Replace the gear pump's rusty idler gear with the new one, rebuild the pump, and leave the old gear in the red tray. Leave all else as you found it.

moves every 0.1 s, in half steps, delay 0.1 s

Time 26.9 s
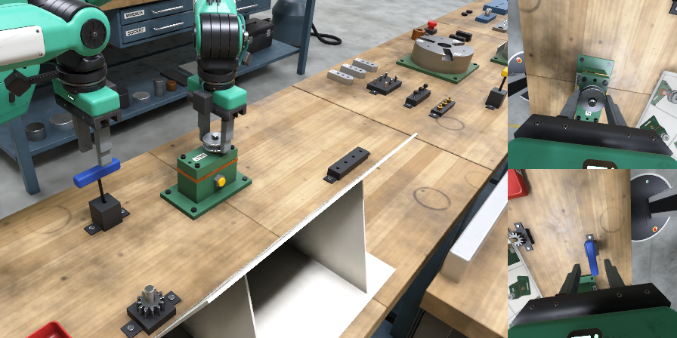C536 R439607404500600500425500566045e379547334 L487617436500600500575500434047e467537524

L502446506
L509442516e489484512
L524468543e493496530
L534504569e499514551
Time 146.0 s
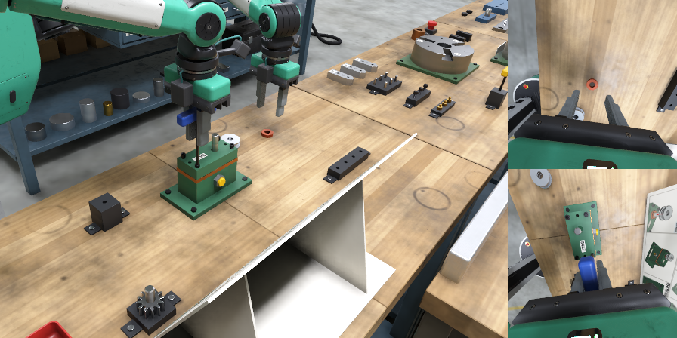C536 R479606420501600500578500437017e399528378 L517627493500600500575500434050e462560568

hold
R496500499500474500500
R496500499500446500500
R496500499500422500500
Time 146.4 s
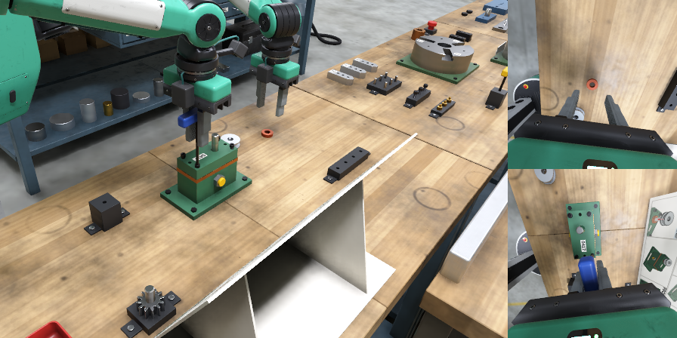C536 R479606420501600500585499447017e399529377 L517627493500600500575500434050e462560568

R496500499500406500500e510526484
R497500499500396500500
R497500499500394500500
R497500499500394500500
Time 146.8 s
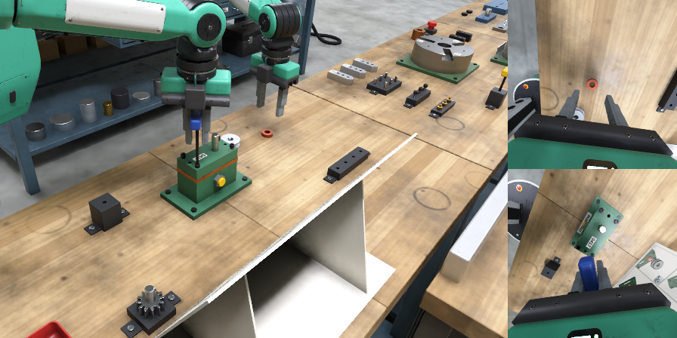C536 R479606420501600500599499513017e400533373 L517627493500600500575500434050e462560568

R497500499500396500500
R497500499500396500500
R497500499503396501500
R497500499503396501500
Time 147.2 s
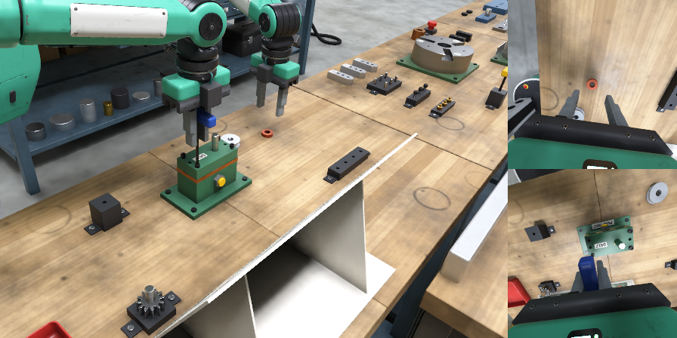C536 R480606420501600499562500579017e402539369 L517627493500600500575500434050e462560568

R496500499500394500500e508524491
R496498499499394498500
R496498499500394500500
R496498499501396502500
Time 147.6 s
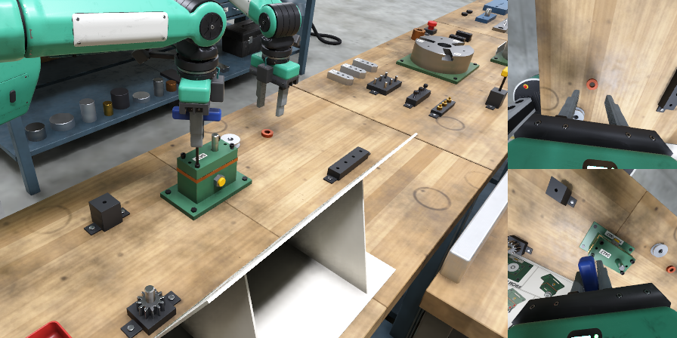C536 R480606420501600499489501599017e403544367 L517627493500600500575500434050e462560568

R496498499501396502500
R496498499502396499500
R496498499502396499500e507522496
R496498501500396500500
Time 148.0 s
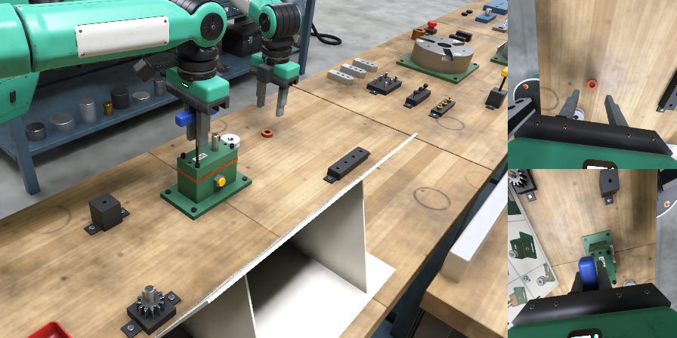C536 R480606419501600500423501563017e404549364 L517627493500600500575500434050e462560568

R496498501500398500500
R496498501500396500500
R496498499501394502500
R496498499500394500500
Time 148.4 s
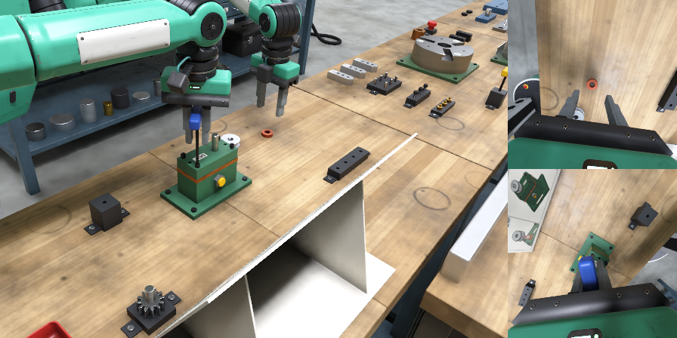C536 R480606420501600500400501493017e405553363 L517627493500600500575500434050e462560568

R496498499500396500500e507516502
R496498501500398500500
R498498501500394500500
R496498499500394500500
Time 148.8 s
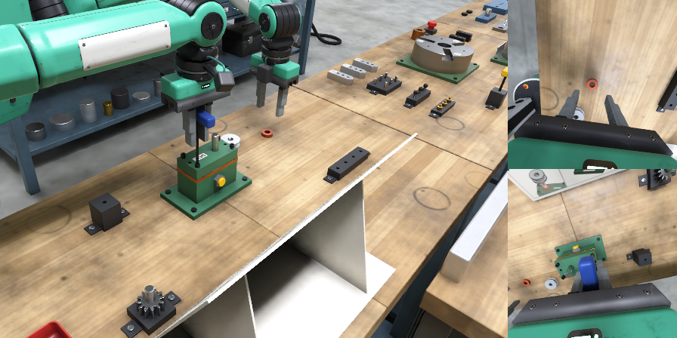C536 R479606420501600499433500425017e406556363 L517627493500600500575500434050e462560568

R496498499503398501500
R496498499501414502500
R496498501500434500500
R496490501500462500500
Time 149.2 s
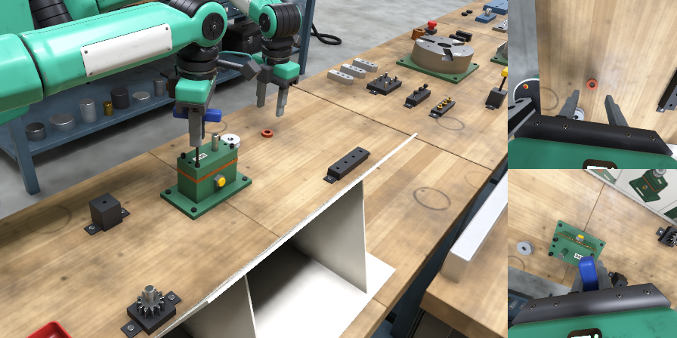C536 R479606420501600500496500400017e406559362 L517627493500600500575500434050e462560568

R496484499502490499500
R496482499500524500500e500488506
R497490499500554500500e501486508
R498496501500582500500e501488508
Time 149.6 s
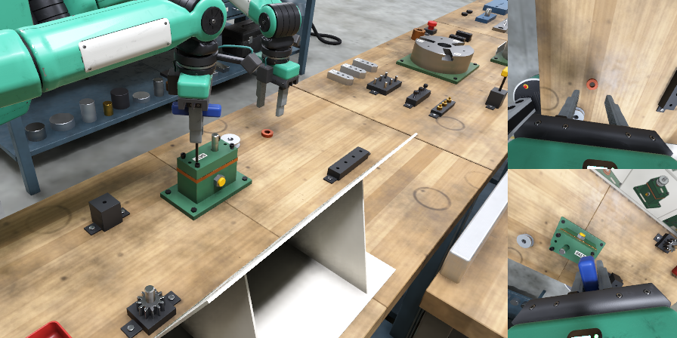C536 R479604420501600500494500400017e406558362 L517626493500600500575500434050e462560568

R497500499500602500500
R497498499502608499500
R497496499502608499500
R497496499500608500500
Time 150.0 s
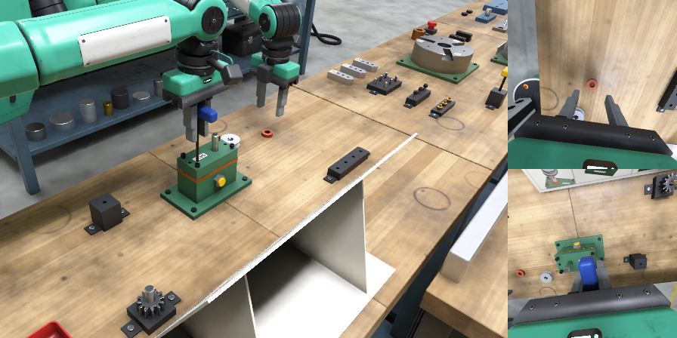C536 R479604420501600500429501429017e406556363 L517627493500600500575500434050e462560568

R497498499500610500500e499482509
R497498499500610500500
R496498499502610499500
R497498499502610499500
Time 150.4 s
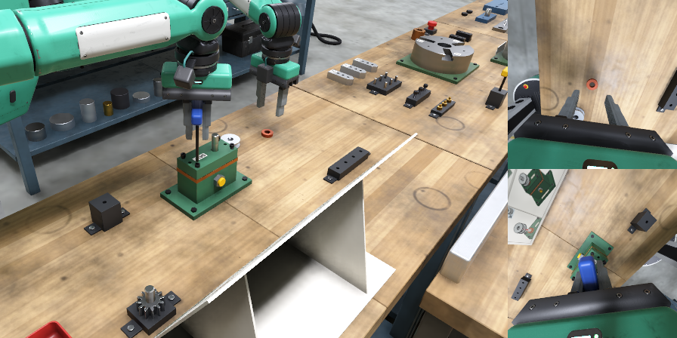C536 R479604420501600500400501503017e405552364 L517627493500600500575500434050e462560568

R497496499500608500500
R497498499500610500500e498478513
R496498499500610500500
R496496499500608500500
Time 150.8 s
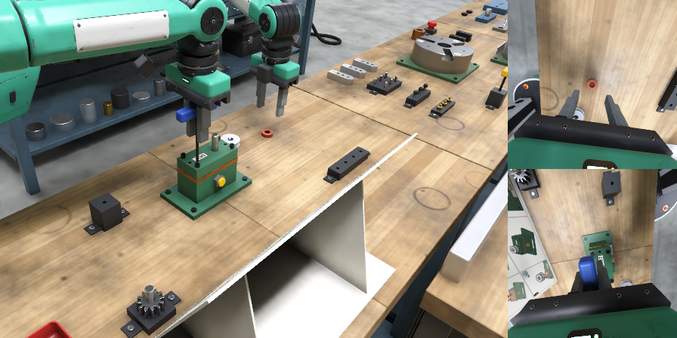C536 R480604419501600500434500575017e404548365 L517627493500600500575500434050e462560568

R497498499500608500500
R497498499500610500500
R497498499500610500500
R496498499500610500500e497476518
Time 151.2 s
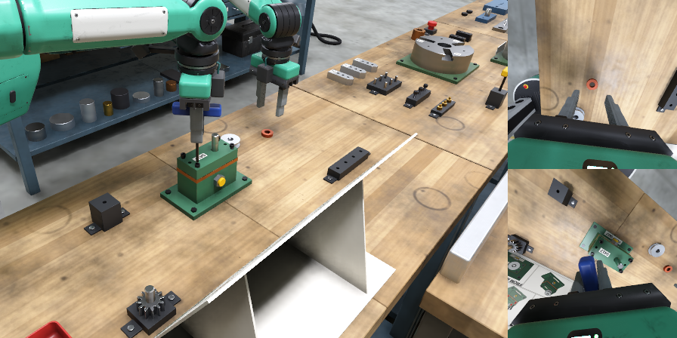C536 R480604420501600500508500600017e403543367 L517627493500600500575500434050e462560568

R496496499500610500500
R497496499500608500500
R497498499500608500500
R497498499500610500500
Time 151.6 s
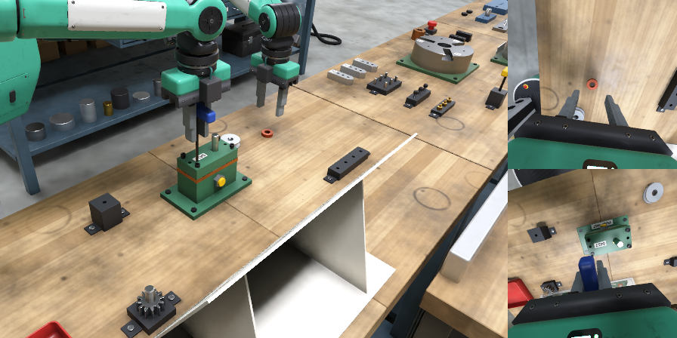C536 R479604420501600500577500563017e401538370 L517627493500600500575500434050e462560568

R496498499500612500500
R496498499500608500500e494474527
R496498499500606500500
R496500499500592500500
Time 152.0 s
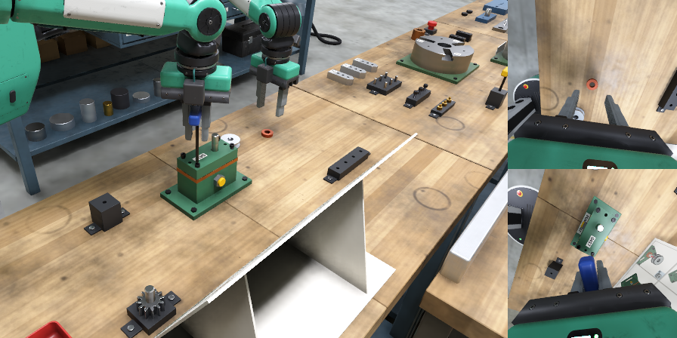C536 R479604420501600500599499488017e400532374 L517627493500600500575500434050e462560568

R497502499500570500500
R497504499500540500500
R497506499
R497506499
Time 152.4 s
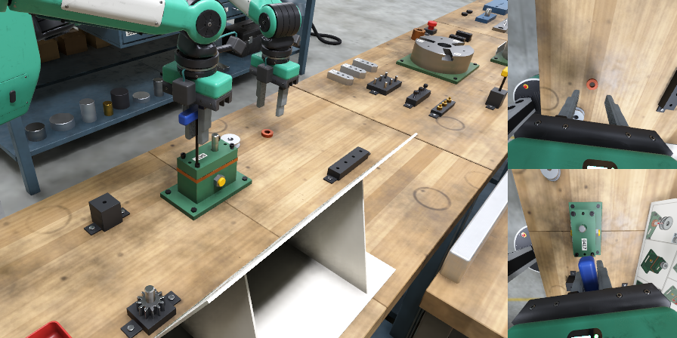C536 R479605420500600500585500447017e399528378 L517627493500600500575500434050e462560568

R496506499502500499500
hold
hold
hold
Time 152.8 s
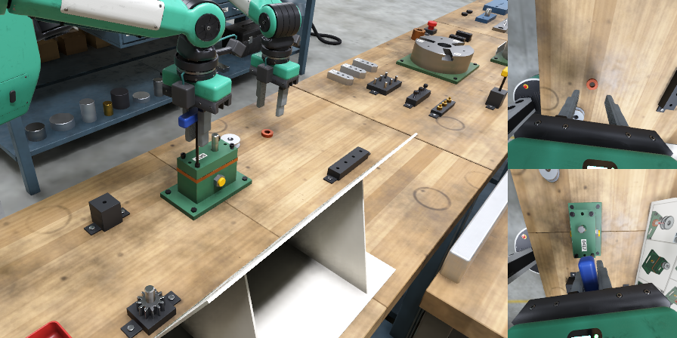C536 R479606420501600501585499447017e399529377 L517627493500600500575500434050e462560568

R496500499498472501500
R496500499498442501500
R497500499500418500500
R497500499501400502500
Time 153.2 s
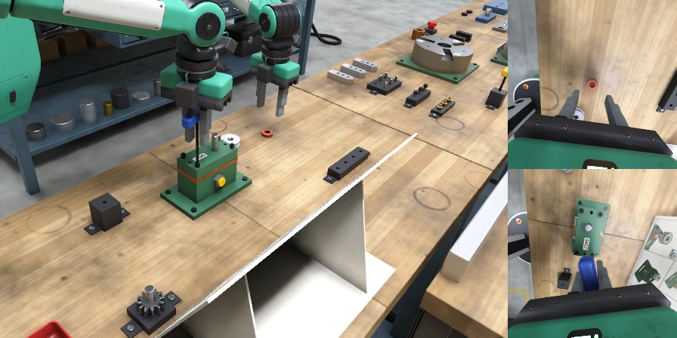C536 R479606420501600499596499472017e399530376 L517627493500600500575500434050e462560568

R497500499501392502500
R497500499502390499500
R496500499502390499500
R496498499502388499500e510528486
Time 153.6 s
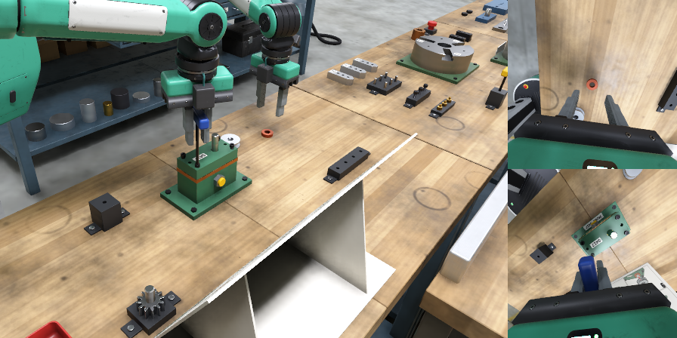C536 R480606419501600500588500548017e401536371 L517627493500600500575500434050e462560568

R496498499500390500500
R496498499500390500500
R496498499500390500500
R497498499501390502500
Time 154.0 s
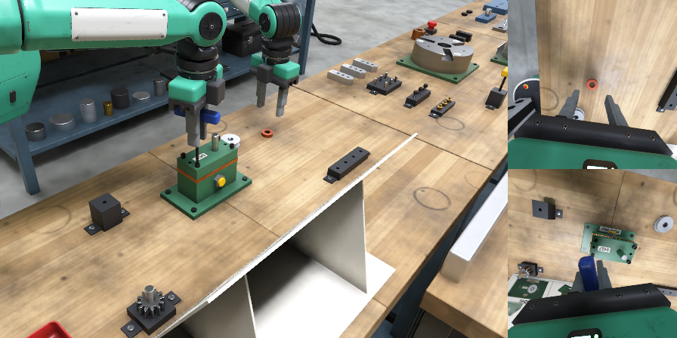C536 R480606419501600499525500597017e402541368 L517627493500600500575500434050e462560568

R497498499501390502500
R496498499502390499500
R496498499502390499500e506522494
R496498501500390500500
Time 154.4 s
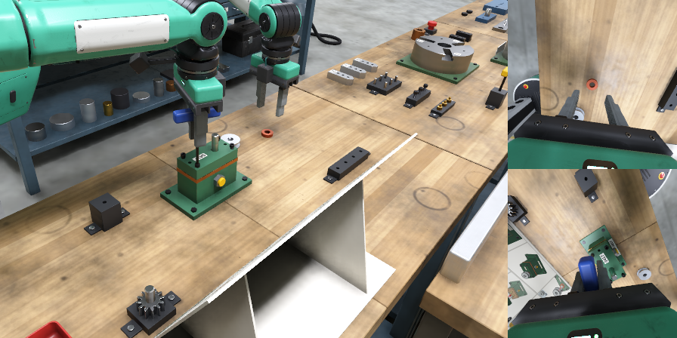C536 R480606419501600500447501585017e404547365 L517627493500600500575500434050e462560568

R496498501500390500500
R496498501500390500500
R496498499500392500500
R496498499500392500500
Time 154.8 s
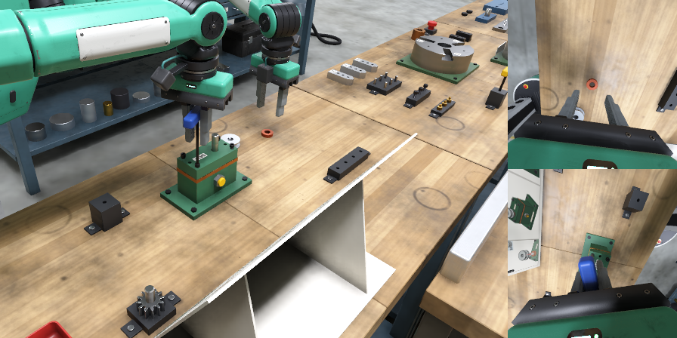C536 R480606420501600499402501520017e405551364 L517627493500600500575500434050e462560568

R496498499501390502500
R496498499501390502500e507518502
R496498499500390500500
R496498501502390499500
